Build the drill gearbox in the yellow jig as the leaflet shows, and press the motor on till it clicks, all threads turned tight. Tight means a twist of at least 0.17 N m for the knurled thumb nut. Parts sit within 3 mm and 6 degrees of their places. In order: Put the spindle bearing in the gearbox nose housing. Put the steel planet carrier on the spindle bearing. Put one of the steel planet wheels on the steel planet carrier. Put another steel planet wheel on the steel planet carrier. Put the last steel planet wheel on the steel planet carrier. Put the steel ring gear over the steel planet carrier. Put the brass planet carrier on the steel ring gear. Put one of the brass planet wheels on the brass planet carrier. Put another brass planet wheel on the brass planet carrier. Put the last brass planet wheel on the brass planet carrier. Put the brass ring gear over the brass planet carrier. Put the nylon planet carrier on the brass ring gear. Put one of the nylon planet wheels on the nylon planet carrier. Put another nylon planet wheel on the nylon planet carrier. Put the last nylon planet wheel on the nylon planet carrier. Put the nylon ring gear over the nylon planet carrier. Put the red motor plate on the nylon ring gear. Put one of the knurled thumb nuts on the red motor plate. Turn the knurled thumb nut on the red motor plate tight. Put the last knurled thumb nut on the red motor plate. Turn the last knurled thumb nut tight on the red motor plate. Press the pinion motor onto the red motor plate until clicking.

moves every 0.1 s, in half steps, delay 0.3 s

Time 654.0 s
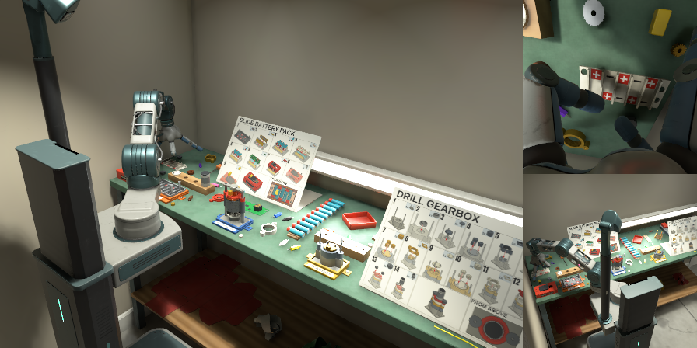C525 R401692702512599503479499598024t500478628i624500638m500521628r376500638e394608631

R491506465498554500500
R489506473500544500500
R492504479500534498500
R495502485500524498500
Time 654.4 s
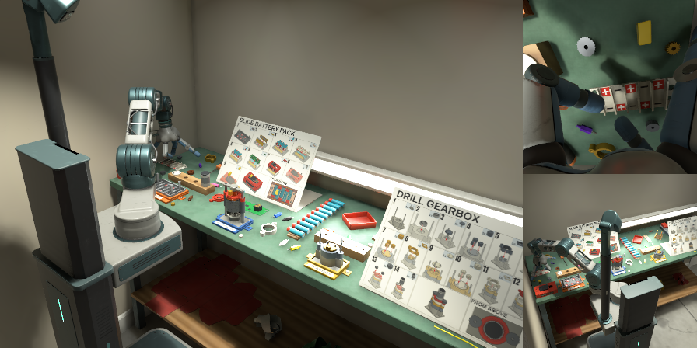C525 R399692694511599497516501599024t500478628i624500638m500521628r376500638e391605628

R497502492502512500500
hold
R502500498500500500500
hold
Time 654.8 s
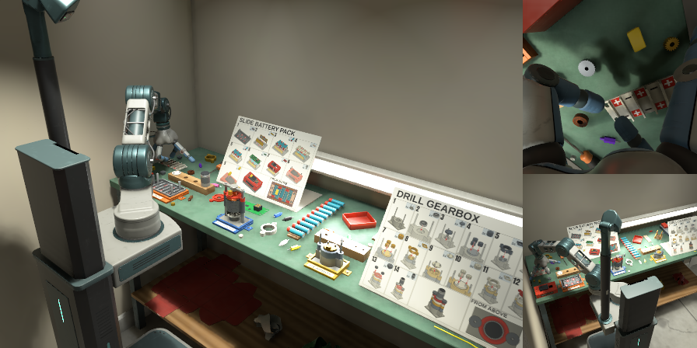C525 R398693690511599494542501591024t500478628i624500638m500521628r376500638e390603626

hold
R500504500
R500510500
R498518500
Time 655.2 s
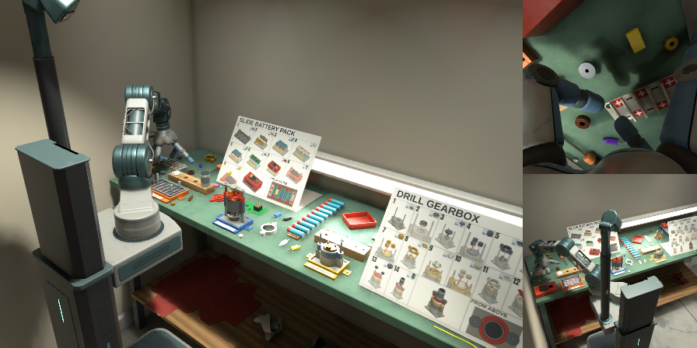C525 R398693689511599495543500590024t500478628i624500638m500521628r376500638e390602626

R500522500
R500520500
R500518500
R500514500
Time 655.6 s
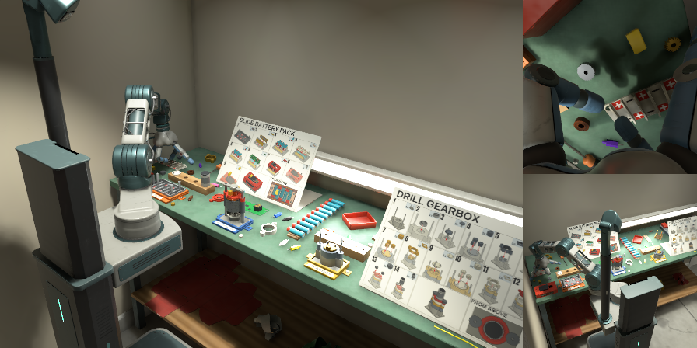C525 R397695689511599495543500590024t500478628i624500638m500521628r376500638e390603626

R500510498
R506504497
R513502493
R519500492
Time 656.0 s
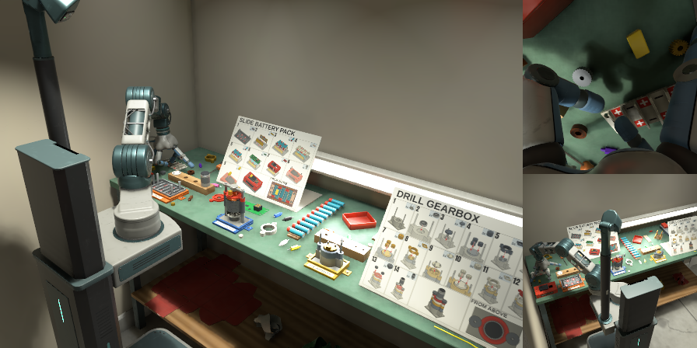C525 R397699689511599495543500590024t500478628i624500638m500521628r376500638e390604627

R521500490
R523500488
R523498488i501500499
R523498488i500500499
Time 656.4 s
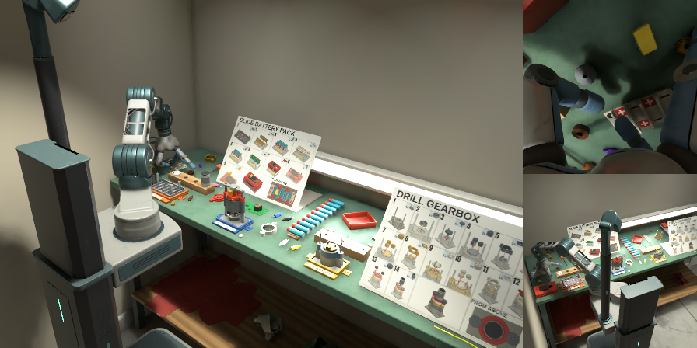C525 R400699688511599495543500590024t500478628i624500638m500521628r376500638e391604627

R523500488i500500499
R523500488i499500500
R523500488
R523500488i499500502
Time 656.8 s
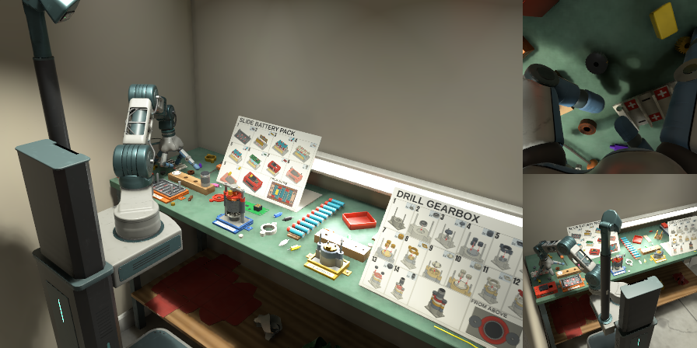C525 R404699686511599495543500590024t500478628i624500638m500521628r376500638e393602625

R525500488
R525500488
R521500490i500500501
R513500493i501500499
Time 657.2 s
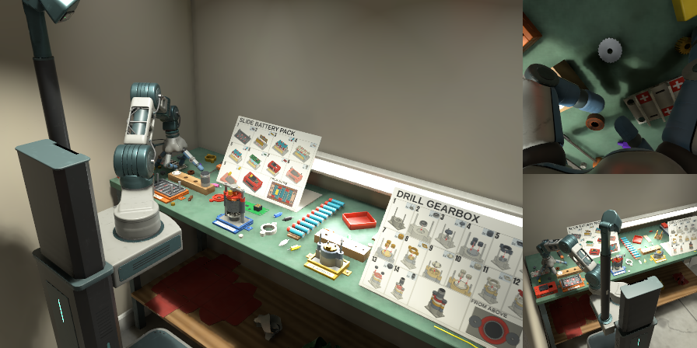C525 R409699683511599495543500590024t500478628i624500638m500521628r376500638e396600624

R504498498i499500500
R496494502i500500499
R492488503i499500500
R494484503i501500500
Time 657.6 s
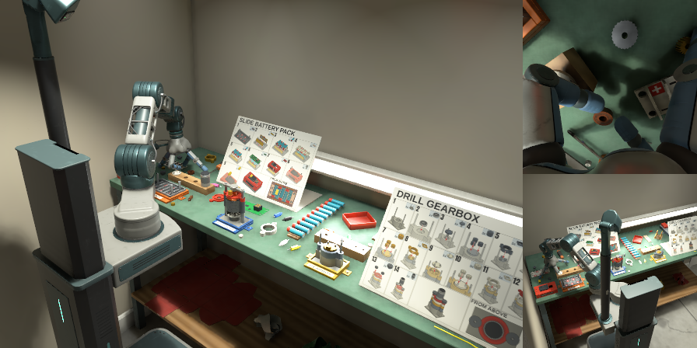C525 R413699682511599495543500590024t500478628i624500638m500521628r376500638e398599623

R496480502i499500501
R498474502i500500501
R496468502
R498478500
